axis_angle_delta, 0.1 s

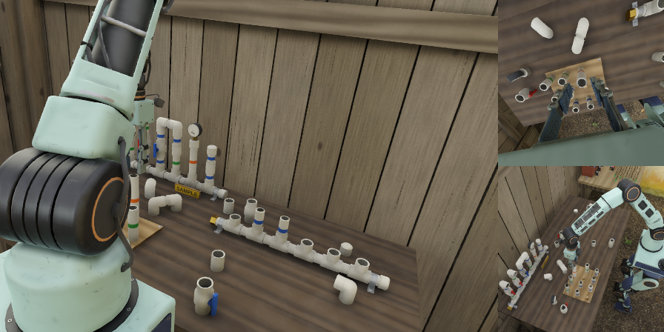R 452 314 196, -1 -1 -100, 1 -100 1, 46. Base. Camera -177 -302 564, 85 36 -37, 43 -89 12

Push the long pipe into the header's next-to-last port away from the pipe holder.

position: -0.1 -0.1 -0.3
